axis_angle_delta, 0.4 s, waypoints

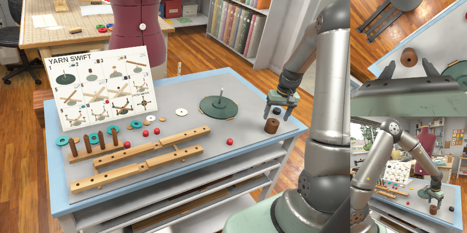R 427 -264 85, -1 0 -100, 50 87 0, 74. Base. Camera -119 496 714, 70 -36 -62, -42 -91 5

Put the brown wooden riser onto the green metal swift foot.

position: 0.1 0.1 -3.9; rotation: -0.39 -0.91 0.17 0.4
